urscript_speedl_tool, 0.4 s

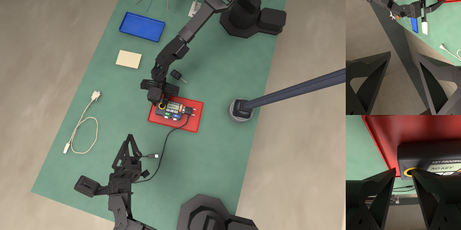R -64 866 257, -12 83 -54, 97 -1 -23, 26. L -127 579 69, -8 27 96, -44 85 -28, 44. Camera 903, 0 97 24, 100 0 0

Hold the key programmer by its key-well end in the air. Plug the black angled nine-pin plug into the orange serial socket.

speedl(in_tool([0.003, 0.000, -0.026, -0.01, 0.02, 0.01]), a=5) # right
rq_move(153) # right
speedl(in_tool([0.000, 0.000, 0.000, 0.00, 0.00, 0.00]), a=5) # left
rq_move(85) # left
